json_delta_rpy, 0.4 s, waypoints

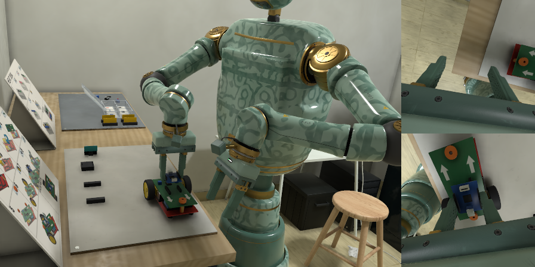R 413 51 954, -1 -1 -100, 96 -27 0, 41. L 416 267 973, 34 -7 -94, -20 -98 0, 76. Base. Camera 930 840 1410, -57 -75 -33, -81 58 9

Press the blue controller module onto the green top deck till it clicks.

{"right": {"position": {"x": -2.0, "y": 4.5, "z": -10.1}, "rotation": {"roll": 0.3, "pitch": 0.2, "yaw": 2.6}, "grip": 0.28}, "left": {"position": {"x": 0.0, "y": -0.5, "z": 0.1}, "rotation": {"roll": 0.0, "pitch": 0.2, "yaw": 0.0}}, "base": {"forward": 0.0, "left": -0.1, "turn_left": 0.0}}
